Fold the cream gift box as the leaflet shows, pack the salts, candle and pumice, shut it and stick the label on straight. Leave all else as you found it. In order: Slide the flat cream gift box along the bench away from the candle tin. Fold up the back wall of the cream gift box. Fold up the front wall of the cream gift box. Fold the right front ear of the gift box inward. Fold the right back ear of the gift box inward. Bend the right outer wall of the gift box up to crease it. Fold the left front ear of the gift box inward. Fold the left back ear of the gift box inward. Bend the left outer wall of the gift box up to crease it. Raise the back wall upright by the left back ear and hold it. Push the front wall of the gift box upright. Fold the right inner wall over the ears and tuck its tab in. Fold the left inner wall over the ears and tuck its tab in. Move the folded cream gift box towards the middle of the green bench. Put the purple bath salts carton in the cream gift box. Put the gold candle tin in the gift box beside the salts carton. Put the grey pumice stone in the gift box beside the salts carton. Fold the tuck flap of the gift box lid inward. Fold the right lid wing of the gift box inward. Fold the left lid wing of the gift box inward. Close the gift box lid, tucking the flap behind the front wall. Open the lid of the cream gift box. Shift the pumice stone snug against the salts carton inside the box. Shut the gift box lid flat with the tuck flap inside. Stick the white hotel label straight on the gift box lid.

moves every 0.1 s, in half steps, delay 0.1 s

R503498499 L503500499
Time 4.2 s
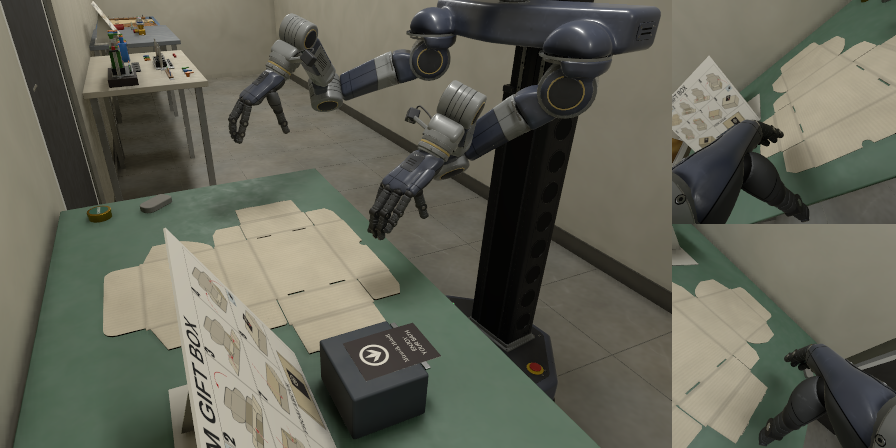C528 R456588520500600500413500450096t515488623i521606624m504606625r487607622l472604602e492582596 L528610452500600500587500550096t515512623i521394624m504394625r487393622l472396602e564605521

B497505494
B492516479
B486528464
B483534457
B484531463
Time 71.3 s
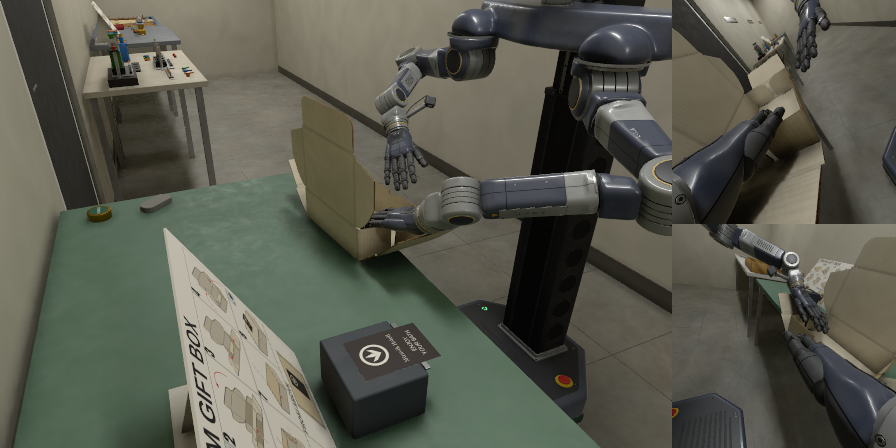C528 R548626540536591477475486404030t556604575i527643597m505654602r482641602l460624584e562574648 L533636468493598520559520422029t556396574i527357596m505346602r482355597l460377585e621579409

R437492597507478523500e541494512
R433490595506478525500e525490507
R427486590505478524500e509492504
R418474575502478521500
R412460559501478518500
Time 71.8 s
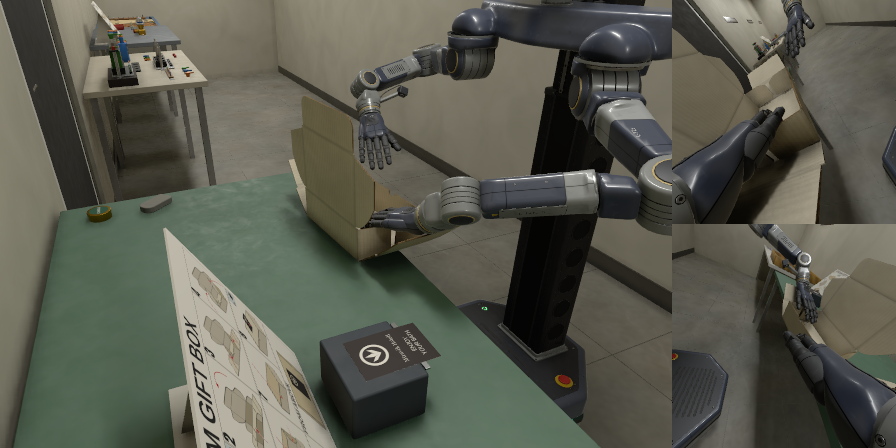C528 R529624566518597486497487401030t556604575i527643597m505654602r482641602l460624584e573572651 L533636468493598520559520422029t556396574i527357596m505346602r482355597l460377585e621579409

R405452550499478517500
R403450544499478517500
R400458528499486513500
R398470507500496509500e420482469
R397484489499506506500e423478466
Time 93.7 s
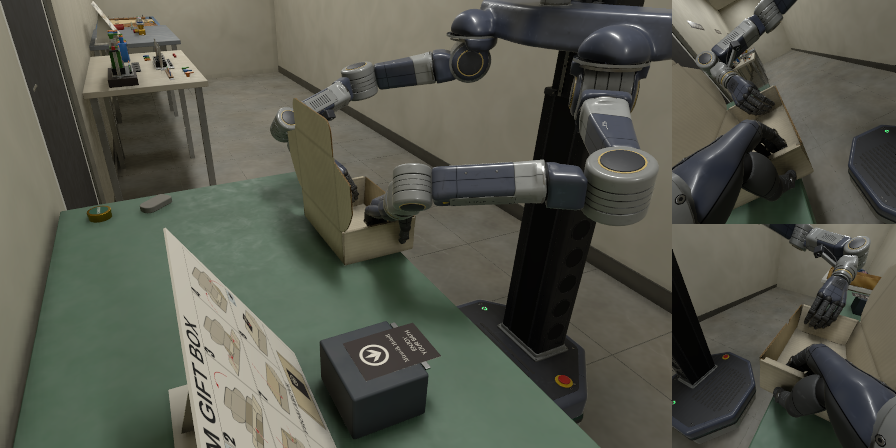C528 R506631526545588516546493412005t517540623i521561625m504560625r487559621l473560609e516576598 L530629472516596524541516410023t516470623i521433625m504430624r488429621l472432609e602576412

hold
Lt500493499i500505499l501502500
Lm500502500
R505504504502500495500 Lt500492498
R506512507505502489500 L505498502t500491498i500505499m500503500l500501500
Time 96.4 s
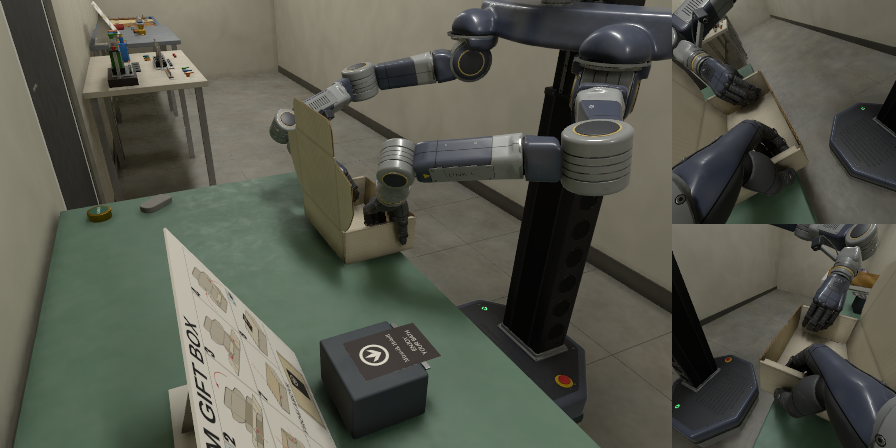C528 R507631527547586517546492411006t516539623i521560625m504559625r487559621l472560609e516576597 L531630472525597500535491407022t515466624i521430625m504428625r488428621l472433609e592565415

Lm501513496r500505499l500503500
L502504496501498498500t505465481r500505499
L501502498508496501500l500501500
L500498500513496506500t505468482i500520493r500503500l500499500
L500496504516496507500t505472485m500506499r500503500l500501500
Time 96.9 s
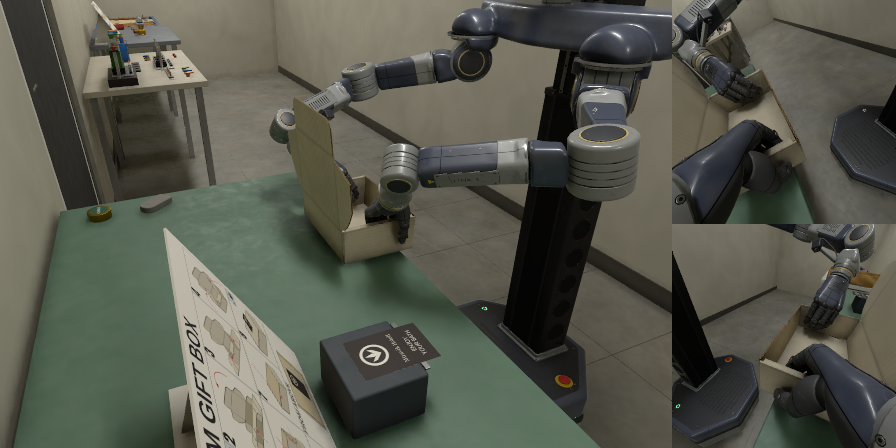C528 R507631527547586517545493411006t516539623i521560625m504559624r487559621l472560609e516576597 L532631471524597504537495407004t515456620i521438623m505437623r488434620l472436609e594567414

L500498504515496507500i499517494l500502500
L499498506i498518493m500507498r500503500
Li499519493m500508497r500503500
L497498507
Lr500504499
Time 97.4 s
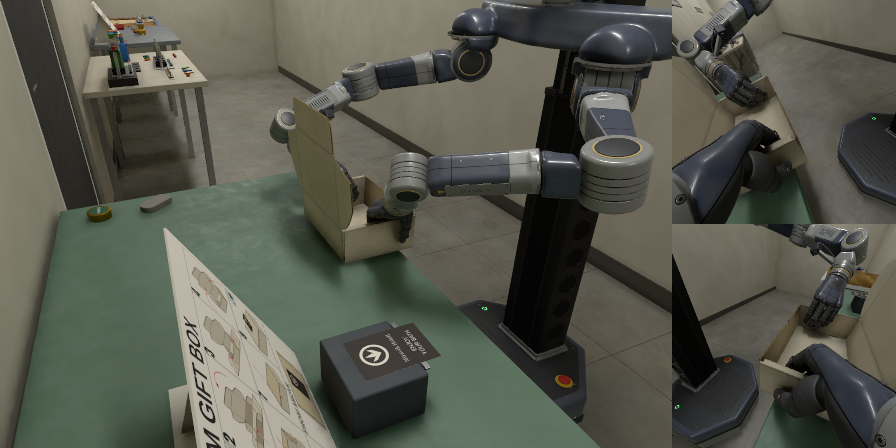C528 R507631527547586517545492411006t516539623i521559625m504559624r487559621l472560609e516576597 L532630471521597512539503408003t516456621i522438624m505437624r488437621l472436609e599571413

L498498505504500500500
L500498504510498502500
L500498504515496507500
L501498503516496507500
L499496502515496507500
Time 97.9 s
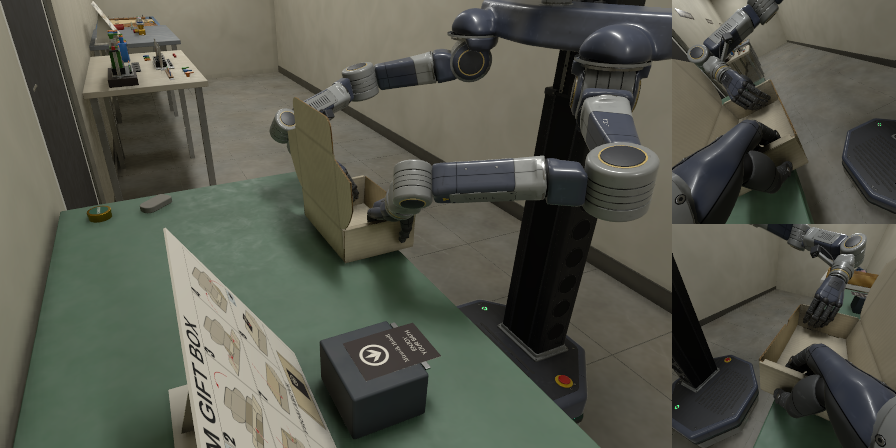C528 R507631527547586517545492411006t516539623i521559625m504559624r487559621l472560609e516576598 L532630471517596521540513409003t516456621i522438624m505438624r488437621l472436609e603576412

L498498504509496504500t504473485m500506497r501504499l502501499
hold
hold
L498496504507496503500e507506499
L499496502514494504500
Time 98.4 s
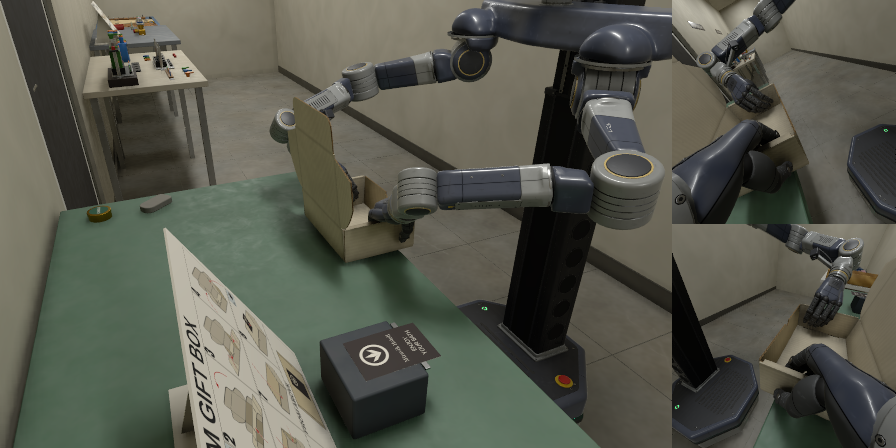C528 R507631527547586517545492411006t516539623i521559625m504559624r487559621l472560609e516576598 L532630471515596524541516410003t516456621i522438624m505438624r488438621l474435609e604577412

L500496500515494505500t503473485r500505498l500501500
L498496499515494507500
L498496499511492505500
Li498516493m500504499l499502500
hold
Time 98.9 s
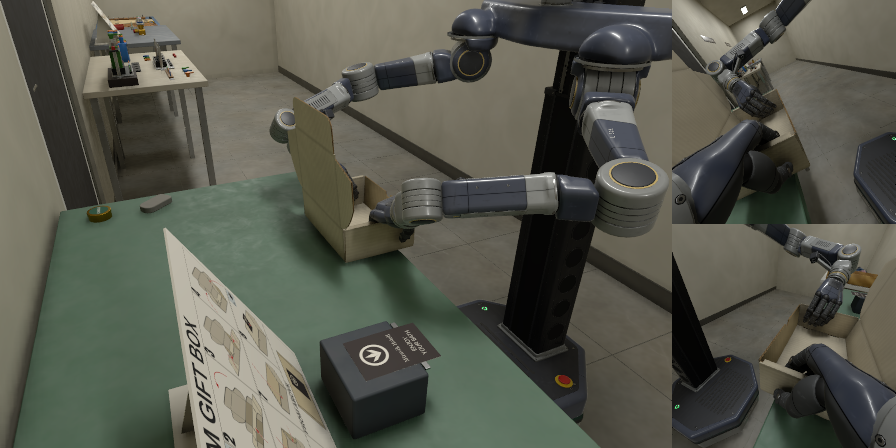C528 R507631527547586517545492411006t516539623i521559625m504559624r487559621l472560609e516576598 L532630471512594532541524412003t516458622i522439624m505439624r488439621l474432609e606581412

hold
L496502500504496491500t502478490i499512495m500502499r500503499l500501500
L493506501501498478500t501484494i499509497m499500500r500502499
L491508505499500473500t501488496i499506498m500498500l499502500
L492510507497502472500t501490496i499505498m500498500r500501499e451484516
L492512507495502472500t501492497i499503499e450486519
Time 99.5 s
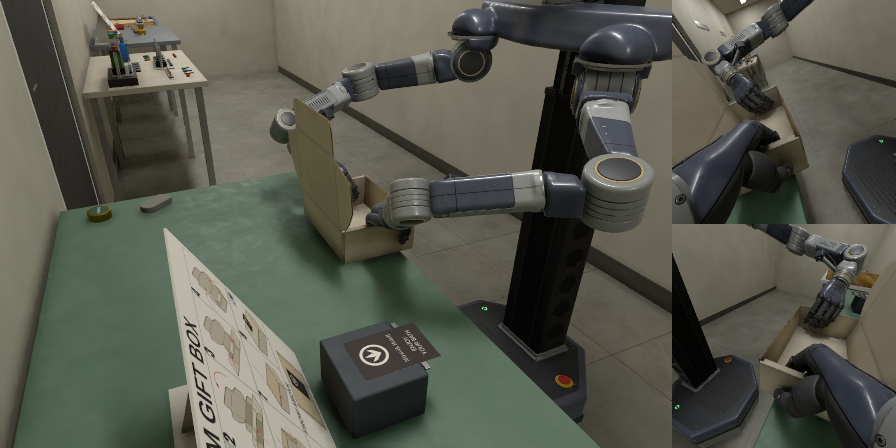C528 R507631527547586517545493411006t516539623i521559625m504559624r487559621l472560609e516576597 L531631471527592530542516411006t515460623i521440624m504437624r488439620l474433609e598577415

L494516508497502472500t500493497i500502499r500499500e448492523
L497516507498502479500t499493498i500501500m500499500e463500519
L498518505500500485500t500489496r500498501
L498520504504500486500i500502499m500501500
L498522504504500486500i500502499m500501500
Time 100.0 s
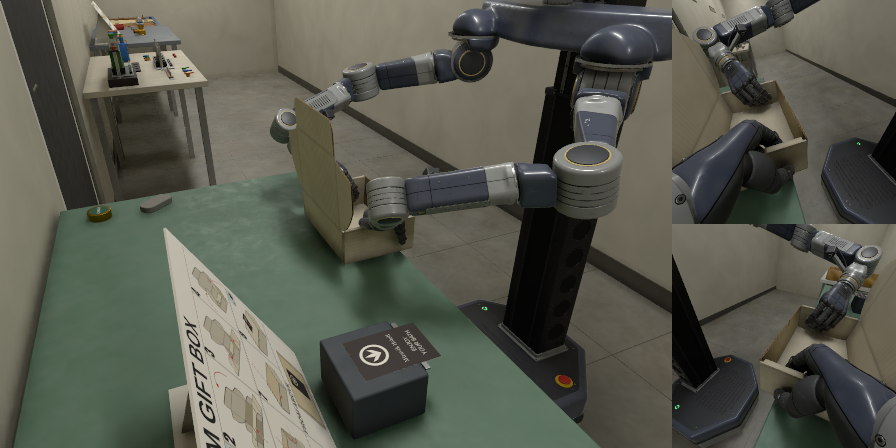C528 R507631527548586517545493411006t516539623i521559625m504559624r487559621l472560609e516576597 L530631471540588527543509410008t516461623i521440624m504436624r488438620l473434609e591576417

L498522504502500486500
Lt500489497i500501500
hold
Lt500490497
Rt501512496i500493498m500498499r500499500 Lt500488495i500502499
R509516504504504500500t501513495 L503520508495502491500t500486495i500503499m500501500
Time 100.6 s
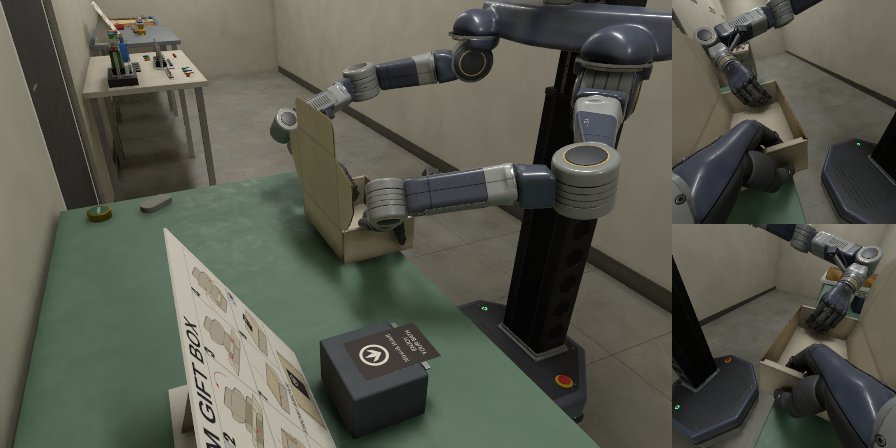C528 R507631527548586517545493411006t516539623i521559625m504559624r487559621l472560609e516576597 L530631471539588527542509410008t516461624i521440624m504437624r488437621l473434609e591576417

R514514504505506509500 L507518510490504498500
R518510504503506512500t501514495r500499500 L510512511487506501500
R519508502502508516500e508486532 L514508513485506504500
R520504500500508520500 L516506514484508506500
R521500496500506520500r500499500 L516500509485508509500
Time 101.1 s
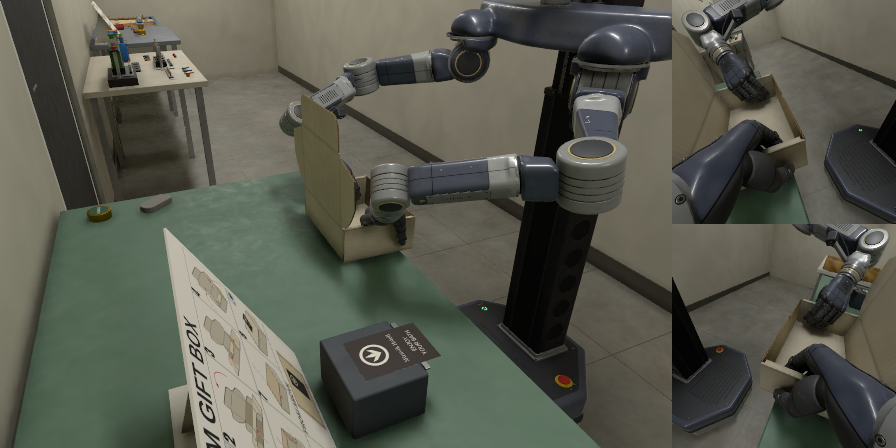C528 R508632528537592516540500409005t516539623i521558625m504559624r487558621l472560609e517574604 L531631472534593515539501408006t517460623i521440624m504438624r488437621l473434609e593573416

R519486482501502512500 L516486494t501487495e508478493
R513470471 L513472480497502501500e510476491
R509472475r500498499 L507476484i500505499m500501500
R508488488
L503498503
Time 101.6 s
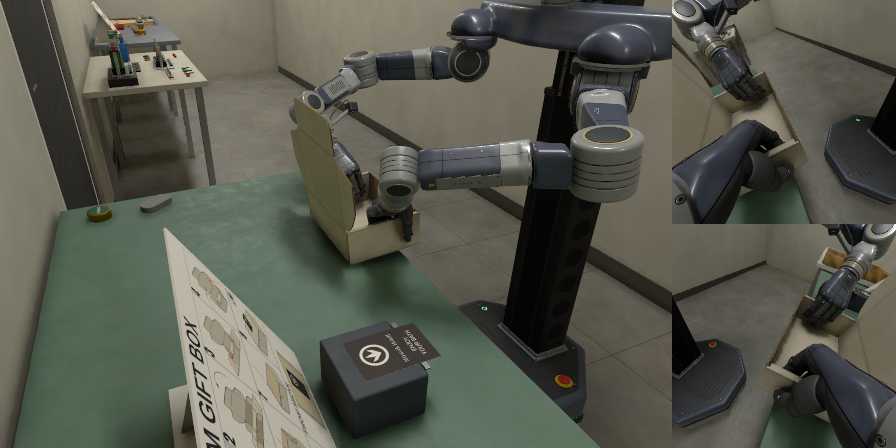C528 R511628524530594517539504408006t516538624i521558625m504559624r487558621l473560609e517569606 L533627468531595509537497407006t516460623i521440624m504438624r488437621l473434609e596567413

R503498497 Lt501486495
R503496497t501516494 L502498505
R504488495e499492497 L502490505e495492502
R504472495e499476497 L502476505t502486495e495476502
R503456497e498464499 L502460505e497462503
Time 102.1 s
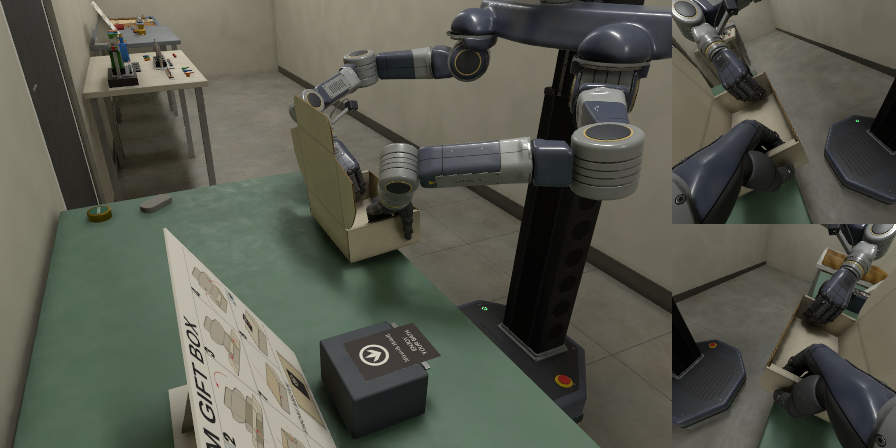C528 R511626524530594517539504408006t515538624i521557625m504559624r487558621l473560609e517569606 L533625468531594509537497407006t516460624i521440624m504438624r488437621l473434609e596566413

R505452498497500501500e500462500 L504456506e497462503
R506454496e501460498 L505456504e497462503
R504456495e500458496 L503458503e497460503
R503460497e498460495 L502464505e494462504
R503474497e498470495 L502476505e494470504
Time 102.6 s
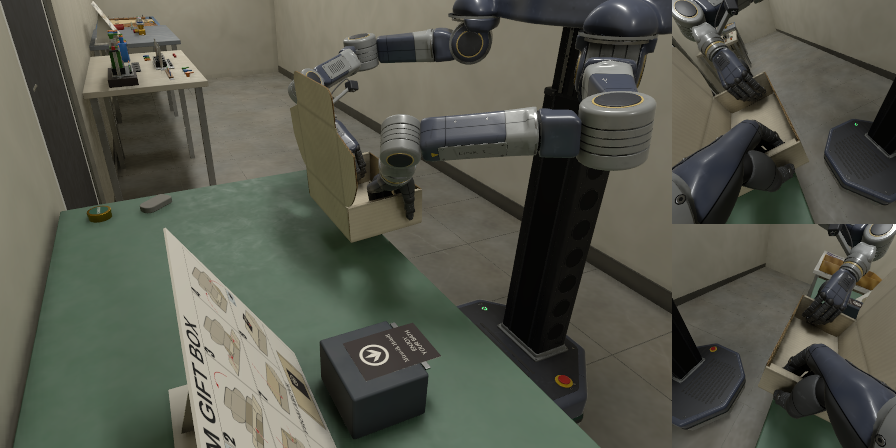C528 R511614524530594516539503408006t515538624i521557625m504559624r487558621l473560609e517557606 L533613468531595509537497407006t517460624i521440625m504438624r488437621l473434609e596555413

hold
hold
hold
hold
Ri499496499
B501499501
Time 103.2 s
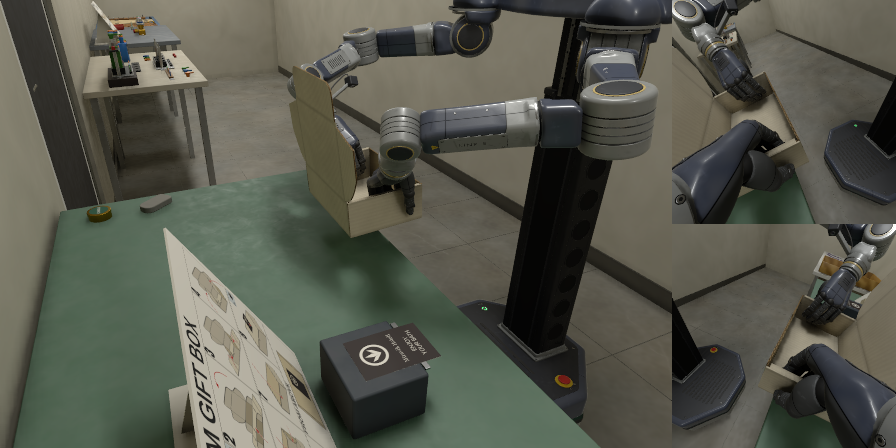C528 R510612524530594516539503408006t515538624i521557625m504559624r487558621l473560609e517554606 L533611468531594509537497407006t517460624i521440625m504438624r488437621l473434609e596551413

Rt502516494 B507495507
Ri500495498 B517489515
B528484524
B537479531
B543474537
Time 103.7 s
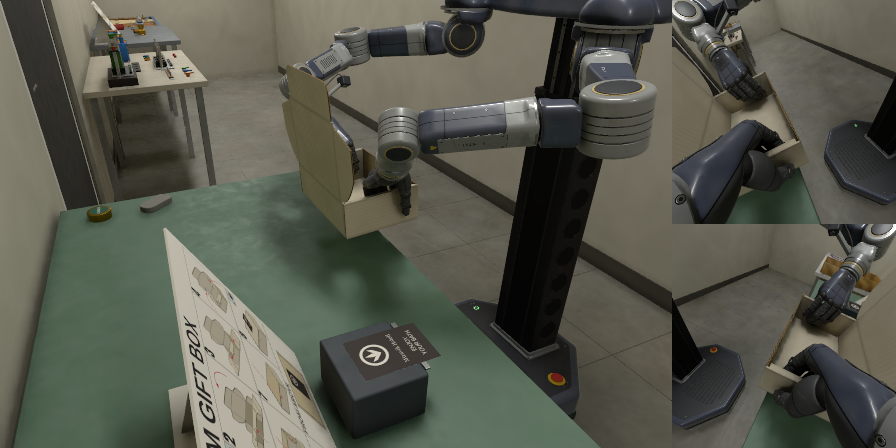C528 R504612520529594517542504410006t515538624i521557625m504559624r487558621l473560609e507554602 L529611466531595511541497409006t517460624i521440625m504438624r488437621l473434609e593551413

B548471541
B551470544
B553470545
Ri500496499 B552471545
Lt502486494 B548472542
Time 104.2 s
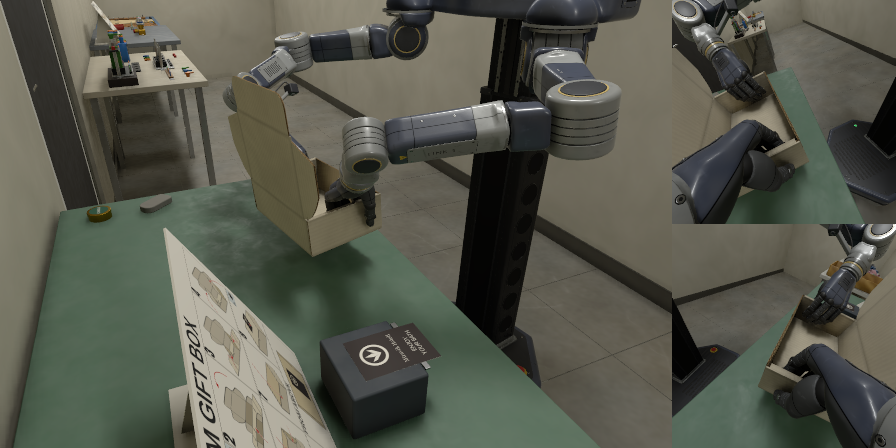C528 R474612503526594522558503418006t515538624i521557624m504559624r487558621l473560609e459554582 L508611453529594516556497417006t517460624i521440625m504438624r488437621l473434609e580551413

B543475538
B536479531
B527483524
R510494498m500499500 B518489516
B508495508
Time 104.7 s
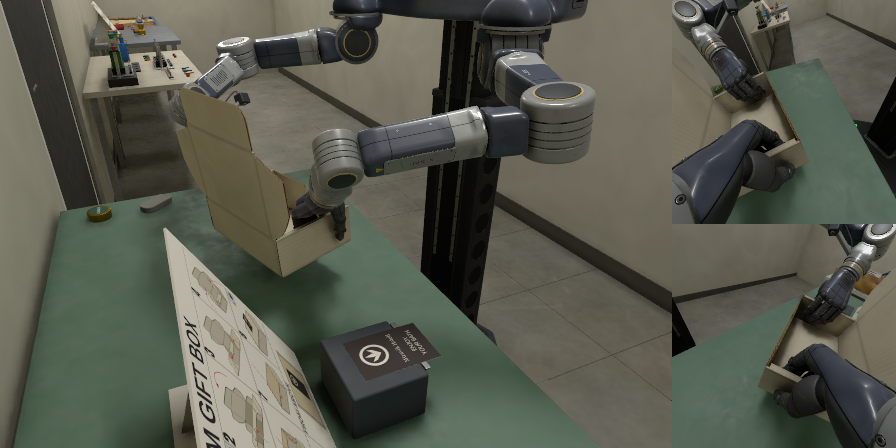C528 R457612488524594525567503426006t515538624i521558625m504559624r487558621l473560609e437554568 L497612443527594519565497424006t517460623i521440625m504438624r488437621l473434609e574551411

hold
hold
hold
hold
Lt502486495
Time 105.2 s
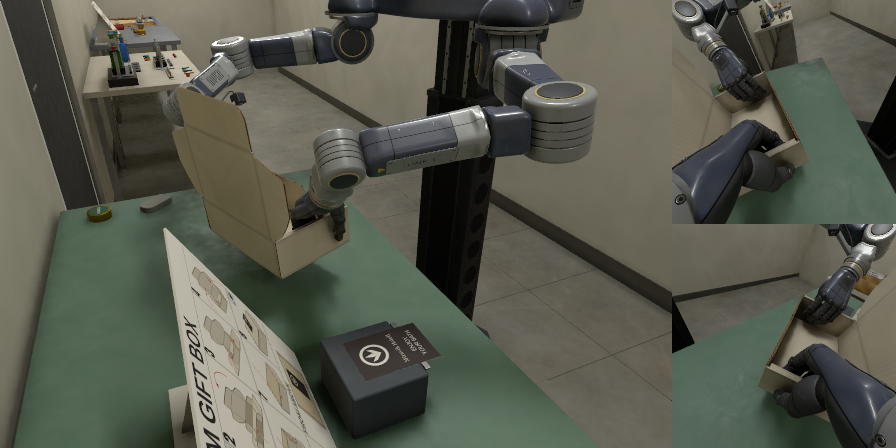C528 R456612486523594525568503427006t515538624i521558625m504559624r487558621l473560609e434553566 L497611442526595519566497425006t517460623i521440625m504438624r488437621l473434609e574551411

hold
Li499505498
hold
hold
R504534495 L500538504
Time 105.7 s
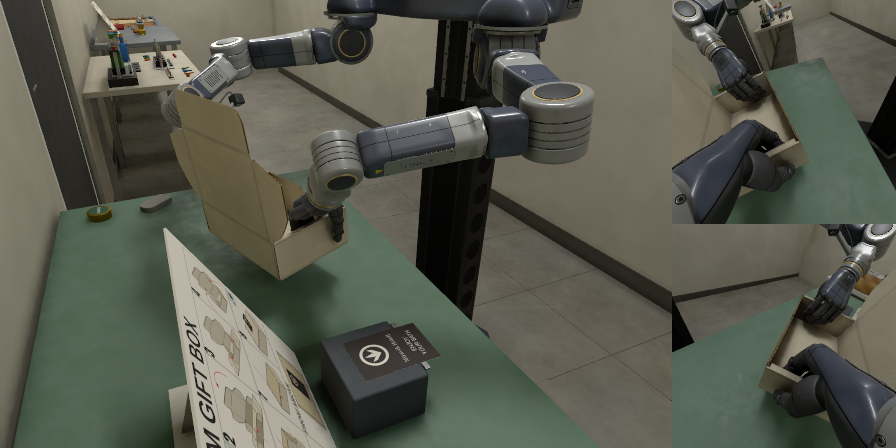C528 R456612486523594526568503427006t515538624i521558625m504559624r487558621l473560609e434554566 L496611441526594519566497425006t517460624i520440624m504438624r488437621l473434609e574551411

R503574493 L498578505
R503590493e509546480 L498594505e483550510
R505582494e509538480 L498588505e482542512
R507552494t502517493 L499556506t502485494e485530509
R508520497t501513496i499497499 L500524509t502489496i500503499e491514505
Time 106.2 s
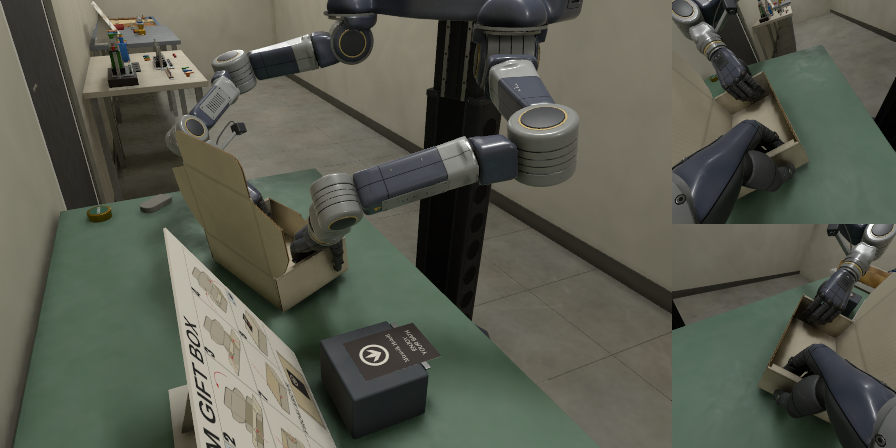C528 R455629485523594526568504427006t515537624i521557625m504558624r487558621l473560609e436562563 L496629441527594520566497425006t517461624i520440624m504439624r488437621l473434609e571560413

R508504497t500505499i500499500m501500500r500500501 Lt500496499i500501500
Rt499500500i500501500m500501500r500501500l500501500 Lt499500500i500499500m500499500r500499500l500499500
Rt500499499i500503500m500503500r500503500l500503500 L501508507t500501500i500497500m500497500r500497500l500498500
Rt500498499i500504500m499504500r500504500l500504500 Lt500502499i500496500m500496500r500496500l500496500
Rt500498499i500505500m500505500r500505500l500505500 Lt500502499i500496500m500496500l500496500
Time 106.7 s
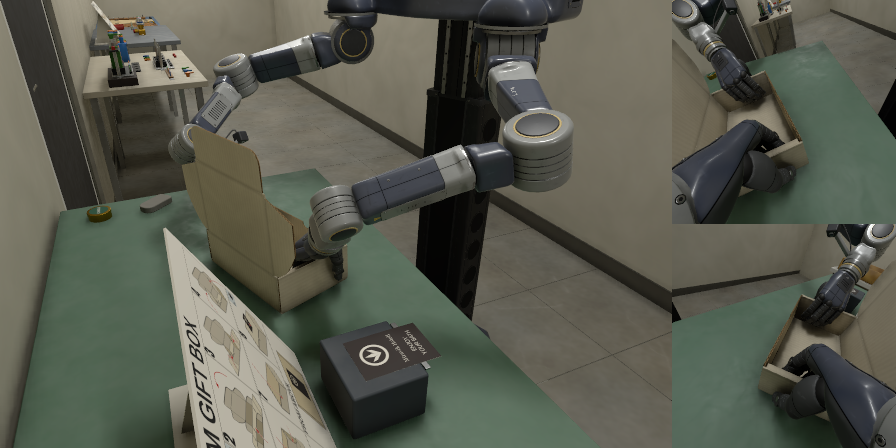C528 R456632485523594525568503426012t516533624i521559625m504560624r487559621l473562609e436564562 L495632442526594519566497425012t517465625i520439624m504437624r488435621l473432609e571562413

Rt499496500i500505501m500504501r500506500l500505500 Li500499500m500500501r500500501l500499500
Rt499496500i500504501m500503501l500504500 Li500502500m500502500r500502500l500502500
Rt499496500 Li500502500l500503500
Rt500498500m500501500
Rt500500501i500501500
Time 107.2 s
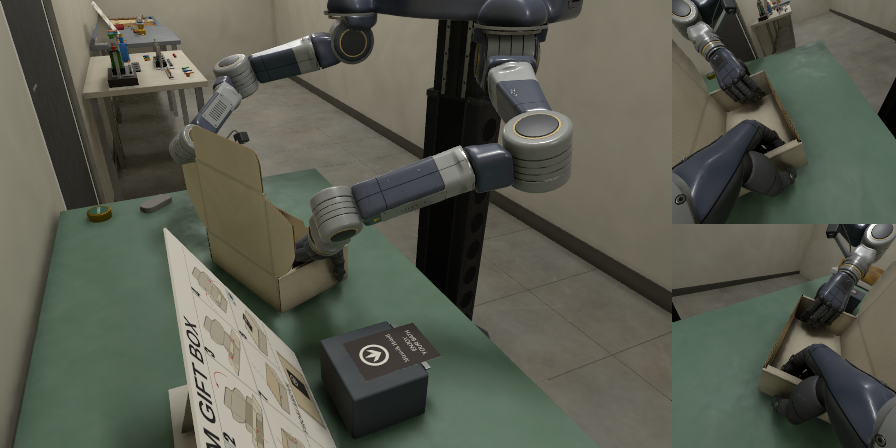C528 R456632485523594525568503427023t515527624i521565626m504565625r487566621l472568609e436564562 L496633442526594519566497425014t517466624i520438624m504436624r488435621l472432609e571562413

hold
Rt500501500
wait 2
L504498502
hold
Lt500501500
Lt499505501i500498501m500499501r500499500l500499500
Li501497501
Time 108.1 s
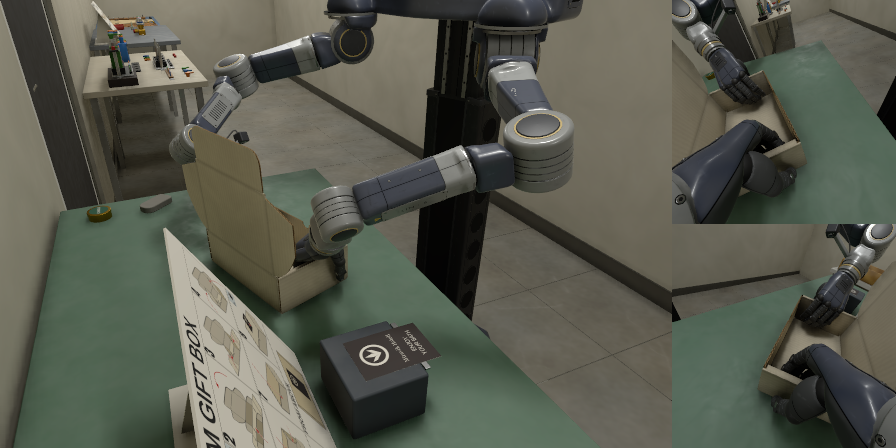C528 R456632485523594525568503427023t515528624i521566626m504565625r487566621l472568609e436564562 L496632442526594519566497425014t517467624i520438624m504436624r488435621l472433609e571562413

Lt498504500i501497501m500498501r500499501
R502474501 L502476501
R502428501 L504436502t499501500
R497400512498506504500e488446527 L509410500t500508500i500492500m500492500r500492500l500492501e514452489
R488400532496514509500e492440558 L520406500t500509500i500491500m500492500r500491500e520448489
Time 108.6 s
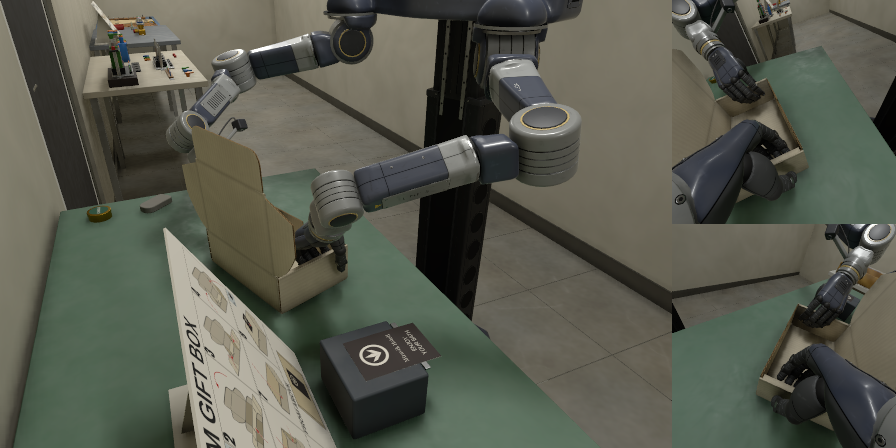C528 R456622485523594525567503426023t515528624i521566626m504566625r487566621l472568609e436561563 L496624442526595519566497425022t515472624i521435625m504434625r488434622l472431609e572559413

R476412553492524514500e503446591 L538414499m500493500e539454491
R464424570488532517500e518452617 L562430499t500511500i500489500m500489500r500489500l501492500e563466496
R460432581487536520500e533456627 L580442498t500517500i500483500m500483500r500485500l501486499e574468500
R457432582486538522500e547458624 L585448496r500486500e583470506
R457434582487538520500e560462617 L567462497l500493499e565480507
